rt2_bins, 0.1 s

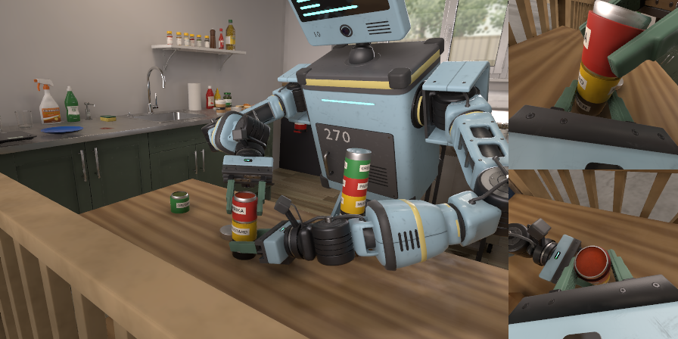R 580 44 963, 56 53 -63, 70 -72 2, 53. L 575 37 882, 23 -93 -29, -97 -24 1, 53. Base. Camera 1002 526 1236, -65 -70 -28, -74 68 2

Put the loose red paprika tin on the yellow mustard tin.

0 128 128 128 128 128 128 161 128 128 128 128 128 128 160 128 128 128
